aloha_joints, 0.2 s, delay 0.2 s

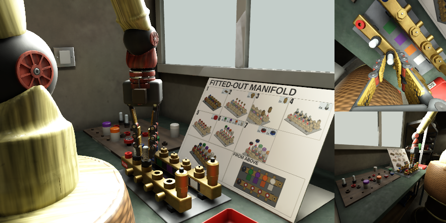R joints -39 -12 41 123 0 28 158, 285 211 962, -1 0 -100, 87 -49 0, 22. Torso joints 261. Base. Camera 104 -442 1215, 34 91 -22, 93 -36 -3
[-0.687, -0.209, 0.716, 2.147, 0.004, 0.491, 2.765, 0.17, 0.261, 0.000, 0.000, 0.000]

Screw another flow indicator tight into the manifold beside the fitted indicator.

[-0.691, -0.207, 0.713, 2.148, -0.010, 0.491, 1.822, 0.17, 0.261, 0.000, 0.000, 0.000]
